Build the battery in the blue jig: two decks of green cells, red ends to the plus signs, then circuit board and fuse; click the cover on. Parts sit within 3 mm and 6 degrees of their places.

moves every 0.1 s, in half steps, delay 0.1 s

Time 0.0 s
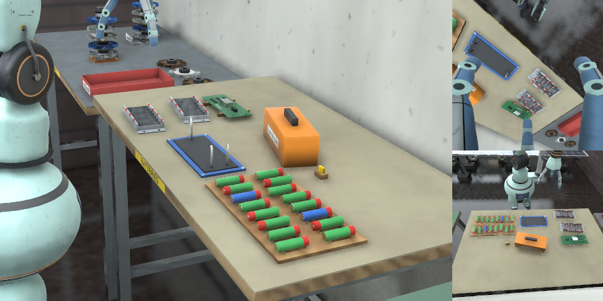C523 R451580622500600500441500581142t500418647i571541647m429541647e412488552

hold
B502503497
B507509488
B513517477
B519524468
B523528462
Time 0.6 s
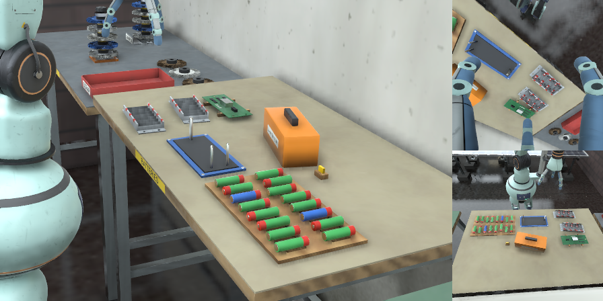C523 R454580625500600500444500583142t500418647i571541647m429541647e412488556

B524528461
B521526464
B517521470
B511514480
hold
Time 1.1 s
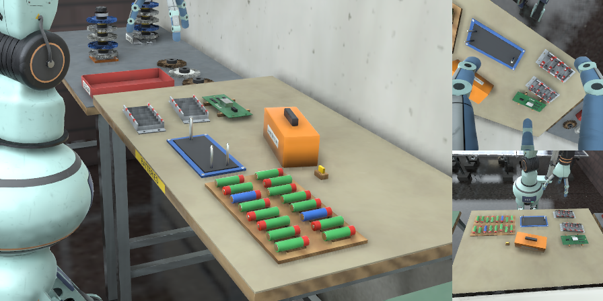C523 R466580638500600500457500590142t500418647i571541647m429541647e415488574

hold
hold
R495512507t500512500i490494500m510494500 B501501499
R492528524500504500500
R487540533500528500500t500511500i491495500m509495500
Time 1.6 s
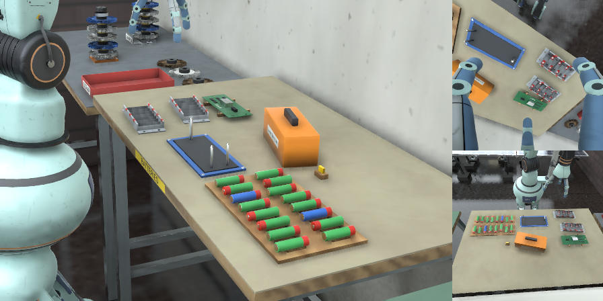C523 R466582639500600500458500591136t500424647i566538647m434538647e416488576

R485542531500552500500t500507499
R483540523500568500500i497498500m503498500
R488536525500574500500t500499500i497498500m503498500
R489534526501576501500t500499500
R489532524503576500500t500498500i499500500m501500500
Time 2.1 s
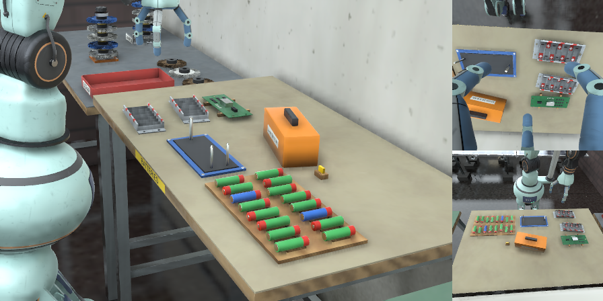C523 R463592647500600499511501599119t500433647i558533647m442533647e421489583

R488528519501576499500t500510501i487493501m513493501
R488530519500576500500t500502500i499500500m501500500
R489532524500576500500t500511501i487492501m513492501
R488534525500574500500t500497499i505503499m495503499
R488538528500570500500
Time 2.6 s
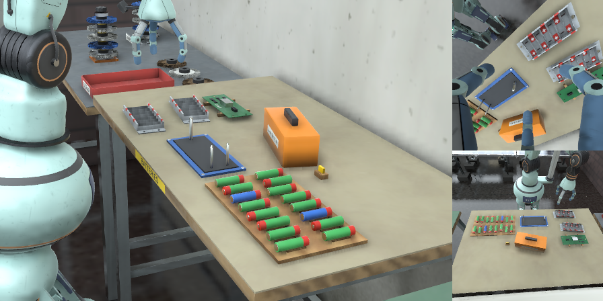C523 R460601653500600499574500567101t500439647i550529648m450529648e424491590

R483546532501562501500
R478560544503538500500i504502499
R475574553
R474580557
R474582554500500500500
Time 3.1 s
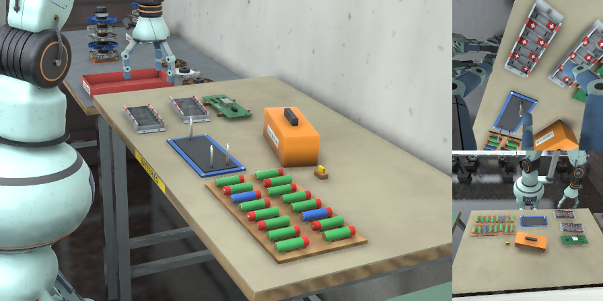C523 R455615663500600500593500536114t500435646i556533647m444532647e429496604

R478584542
R485582528
R494562514
R498544504
R499522499
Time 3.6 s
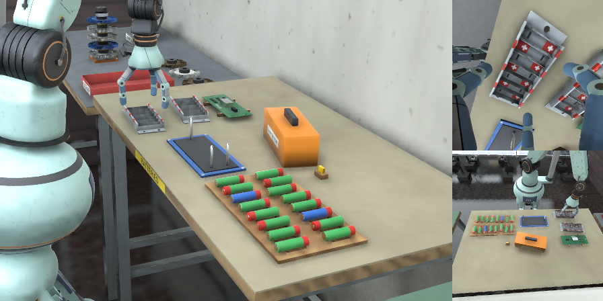C523 R451637673500600499593500536114t500435646i557533647m444533647e434507622

hold
hold
hold
R504514502
R507528502501498501500
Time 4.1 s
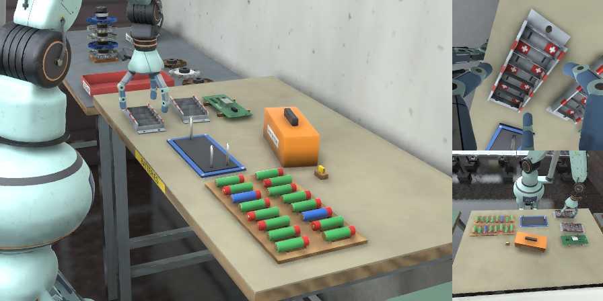C523 R451639673500600500593500536114t500435646i557533647m444533647e434508623

R507534502
R503532500t500508500i496498500m504498500
R500522500
Ri495497500m504498500
R500502500t500502500i495497500m504497500
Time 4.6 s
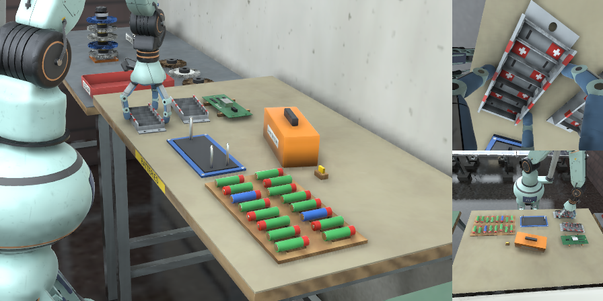C523 R452647673500600500593500537106t500441646i554531647m447531647e437512627

Rt500498500m504497500
Rt500495500i495497500m504497500
Ri495497500m504497500
Ri495497500m504498500
Ri495497500m504498500
Ri495497500m504498500
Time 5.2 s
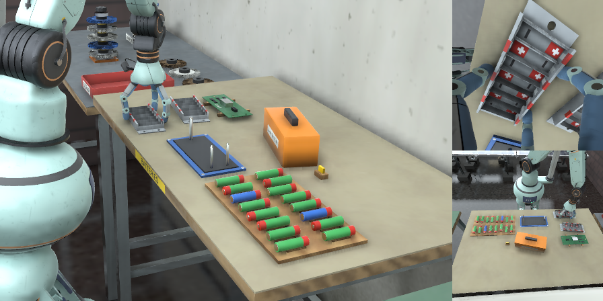C523 R452647673500600500593500537099t500437646i547527646m452527647e437513628

Ri496497500m504497500
Ri496497500m504497500
Ri496497500m504497500
Ri499500500m504498500
Ri501500500m504498500
Rm504498500
Ri501500500m504497500
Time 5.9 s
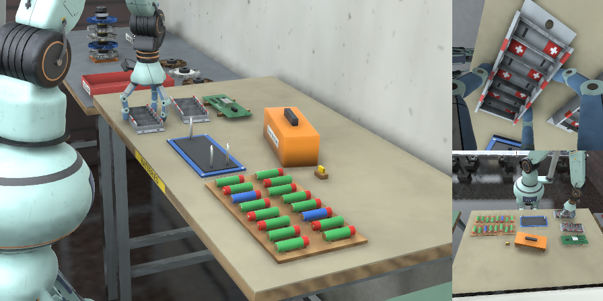C523 R452647673500600500593500537091t500436646i542524646m459524647e437513628

Rm504497500
Rm504497500
hold
Rm504497499
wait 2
Rm504496500
hold
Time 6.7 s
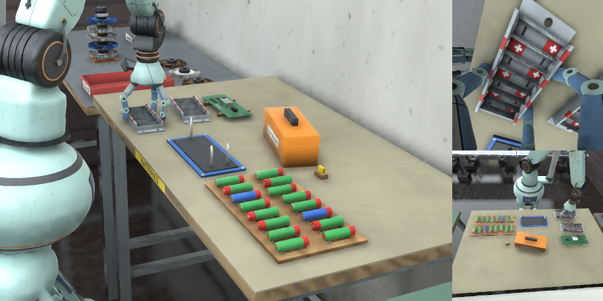C523 R452647673500600500593500537089t500435646i542524646m462523647e437513628

Rt500507501i499500500m500498500
Rt500513501i493496500m505495499
Rt500517500i488493498m511492497
R500498500t500518499i485491497m516489496
R500484500t500517500m515488496
R500464500i492491499m513486497
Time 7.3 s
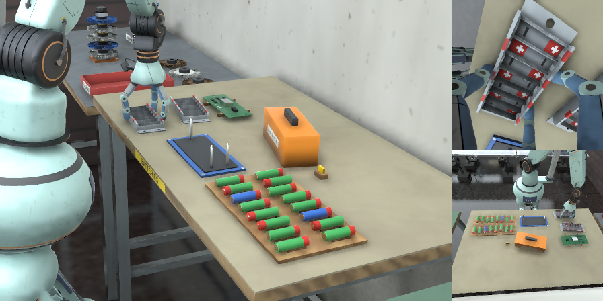C523 R452646673500600500593500537082t500439646i536524646m465525646e437512628

R500438500i495492499m510485497
R501418499i495491499m509485497
R509418489
R521430475m508484497
R539456451
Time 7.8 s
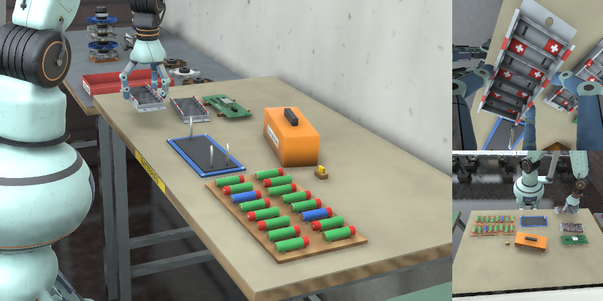C523 R452630672500600501593500537080t500439646i535523646m467525646e433504617

R555482430499498499500
R563496420
R564498416500498500500i496492499m508484497
R566500415500496500500
R564500416499496499500
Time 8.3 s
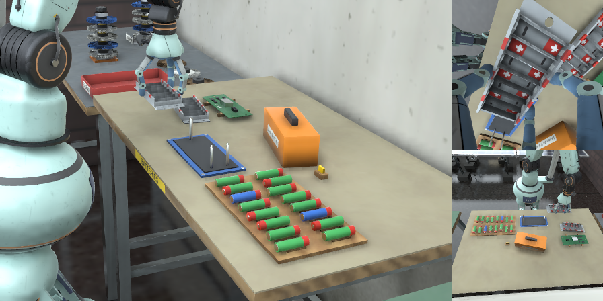C523 R466624654500600501592500539080t500439646i534522646m466524646e435498604

R564500416i497492499m507484497
R566500418499498499500
R566500415499496499500
R564500416i498492499m507483497
R561500422
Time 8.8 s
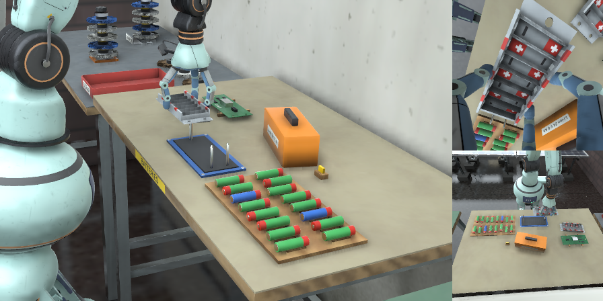C523 R484624631500600501591500542080t500438646i534522646m466524646e440497595

R555502430
R537510452i499491499m507484497
R521516475
R509512492
hold
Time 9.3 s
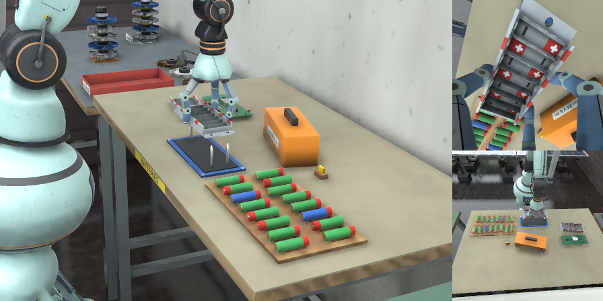C523 R495625616500600501591500542080t500438646i534522646m466523646e445498590

hold
hold
R500502500i500491499
R501506501499502501500
R501510501
R501512501
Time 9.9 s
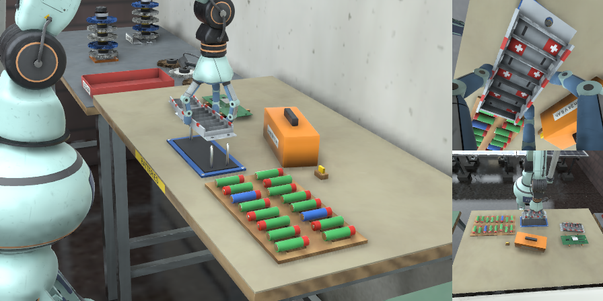C523 R496627615500600500591500541080t500438646i535522646m466523646e446498591

R499510501501502501500
R499510501
R500512500
R500512500
R500510500
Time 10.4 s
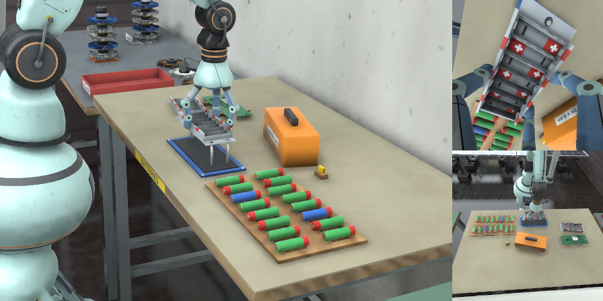C523 R496630616499600500592501540080t500438646i535521646m466523646e448500592

R500510500t499518500i501491499m507485497
R500510500
R500508500
hold
hold
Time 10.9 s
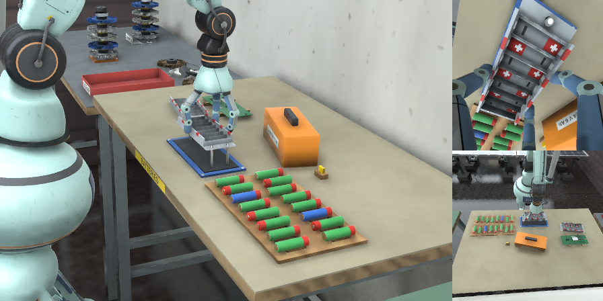C523 R496633616499600500592501540080t500438646i535521646m466523646e450501593

R500512500
R500526500
R500538500
R499542499
R499538499
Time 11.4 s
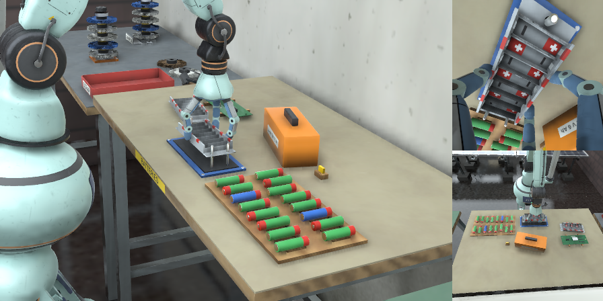C523 R496638616499600500592501540080t500438646i536521646m466523646e454504595

R499532499t499513500i499496500m506489498
R500518500t500504500i500498500m502496499
R500506500t500499500i501500500m499500500
Rt500497500i503501500m497501500
Rt500495500i505502500m495502500
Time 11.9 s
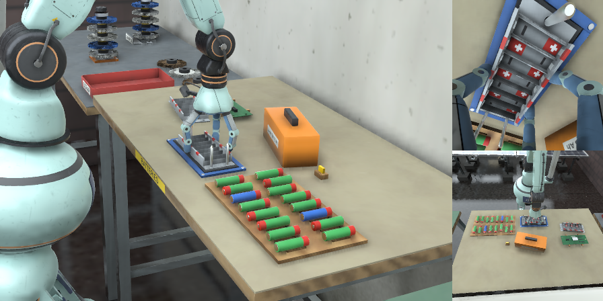C523 R496645616499600500592501540082t500436646i535522646m466524646e458507597

Rt500486500i523512500m476511500
Rt500491500i524512500m472512499
Rt500499500i516508499m481507499
Rt500508500i505502499m495501499
R500496500t500509500
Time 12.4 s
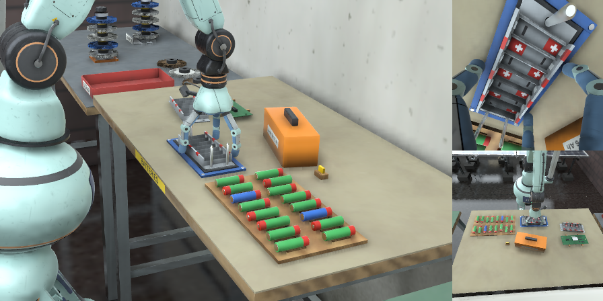C523 R496645615499600500592501540123t500426646i557533647m441535646e458507597

R500482500
R500464500t500512500i493496500m507496500
R501438499500498500500t500511500i488493500m511493500
R503424492500490500500m511493500
R507440469499470501500t500505500i489494500m511493500
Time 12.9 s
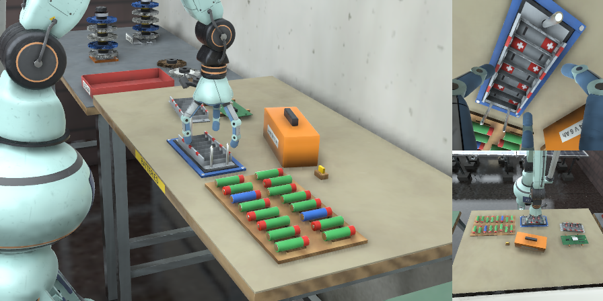C523 R496637615499600500591501541104t500441646i552530646m448530646e453503594

R511466447499450501500t500504500i489494500m511494500
R515486434497434503500t500505500i489494500m511494500
R516498431497426503500t500507500i489494500m511494500
R514500433496422501500t500508500i490494500m510494500
R513500434496422501500t500512500i490494500m510494500
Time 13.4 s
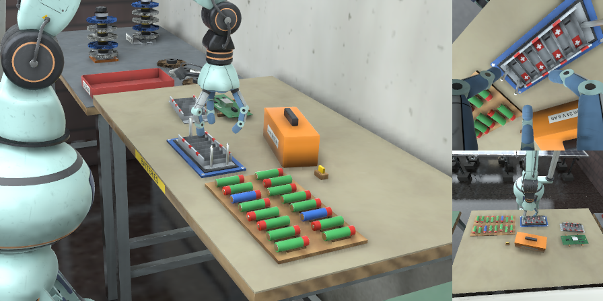C523 R499628602498600499562502579074t500449646i536521646m463521646e448499587

R514500435497422500500t500512500i490494500m510494500
R514500435496422498500t500512500i495497500m505497500
R514500430496422498500t500511500i496498500m504498500
R516506428496426498500t500508500i499500500m501500500
R514522433496438498500t500502500i494497499m506497499
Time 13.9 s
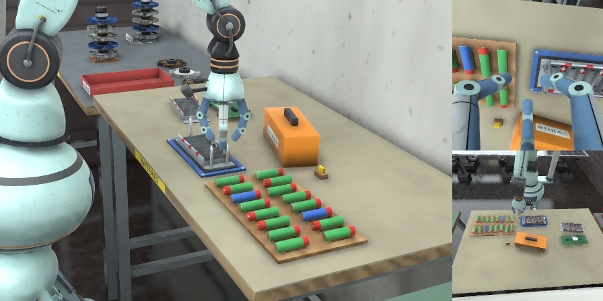C523 R503628583500600496492505600046t500466646i525515646m475515646e449498581

R511538444496454498500t500504500i498499500m502499500
R506542468497476500500t500503499i497498499m503498499
R502536490t500508498i493496497m507496497
R500520500t500501500i499499500m502499500
Rt500503499i495497498m505497498
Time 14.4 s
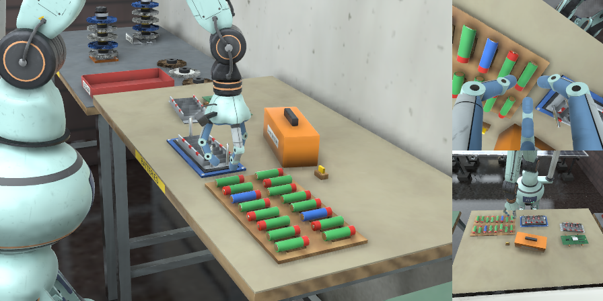C523 R505636571502600494459506591034t500473645i521512645m479512645e456502577

Rt500499501i501500501m499500501
Rt500499501i504502502m496502502
R500504500
R500518503500498500500
R503532506500496500500
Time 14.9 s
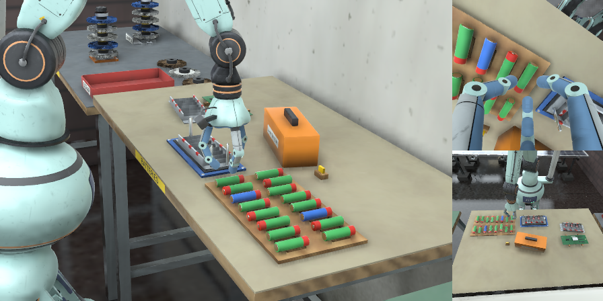C523 R505637571503600494459507591034t500474646i521512646m479512646e457502577

R503538503
R501534499t500505500i496497500m505497500
R501520499
R500508500i495497500
Rt500505500i495498500m505497500
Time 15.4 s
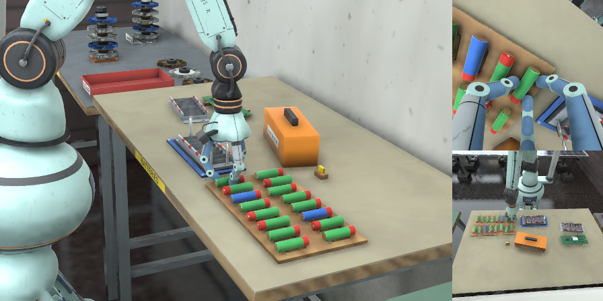C523 R506646572503600494457507590028t500477647i519511647m481511647e463507577

R500500503t500499500i495498500m505497500
R498500504t500499500i495497500m505497500
R498502504i495497500m506497500
Ri495497500m506497500
Ri495497499m506497499
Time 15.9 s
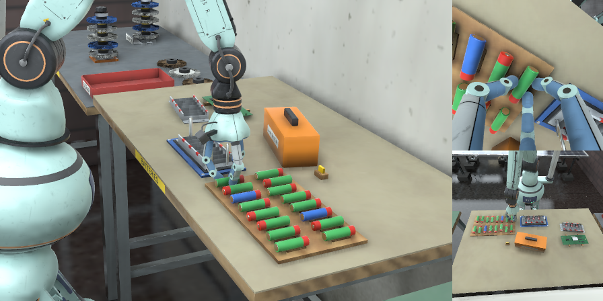C523 R506646572503600494457507590020t500475647i513508647m487507647e463507578

Ri495497499m501499499
Ri495497499
Ri495497499
R500500500i495496500
Ri495496499
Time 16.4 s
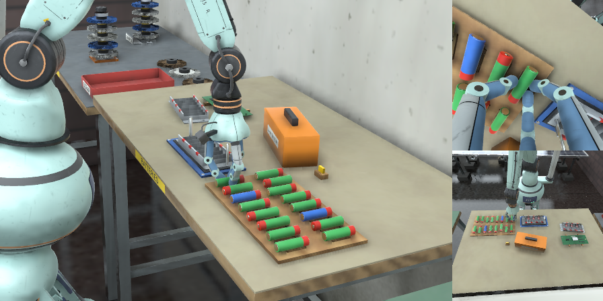C523 R506646573503600494457507590017t500475647i509506647m489507647e464507578

Rt500505498i497496497m503498498
Rt500509497i492494494m508495496
Rt500513495i487491490m513492492
Rt500513495i487490491
hold
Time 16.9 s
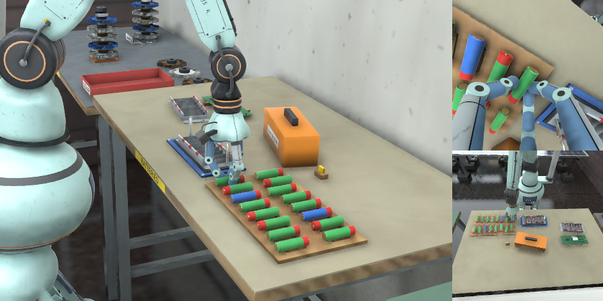C523 R506646573503600494457507590012t500476647i506506646m492506645e463507578

Ri489490492
Rm510493494
R500500500
R500496500
R500482500
R500460500
R500432503
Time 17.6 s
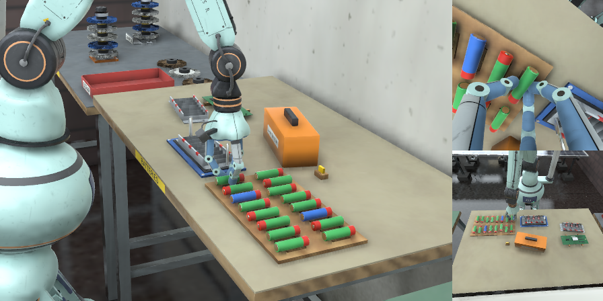C523 R506644573503600494457507590011t500477647i505506646m493506645e462506578

R495418513
R486428538504500502500i490490493
R475452564510500502500
R470476585515500502500i488491492
R463492596520500504500
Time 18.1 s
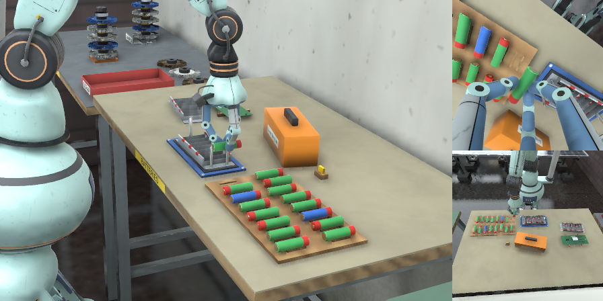C523 R502627581503600497457504590011t500476647i506506646m494506645e447497579

R461500599522500504500
R462500600525500504500
R462502600524502505500
R461502599522502504500
R462502598520500504500
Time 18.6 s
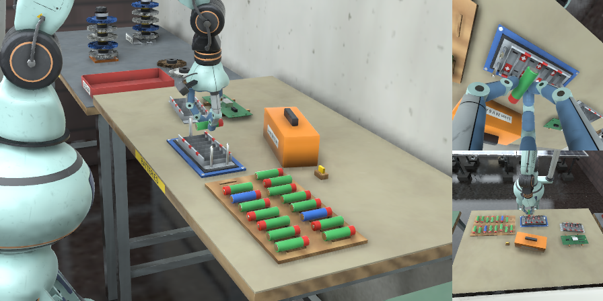C523 R492626608500599517458485589011t500476647i505506646m493506645e442495584

R465506589517500504500
R476526563
R487544536
R494548517
R498540504
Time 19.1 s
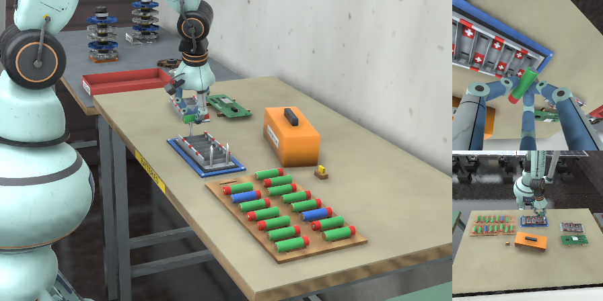C523 R484631628498596527459474587011t500476647i505506646m493506645e445498590

R500522500
hold
R500500500
hold
R500502500
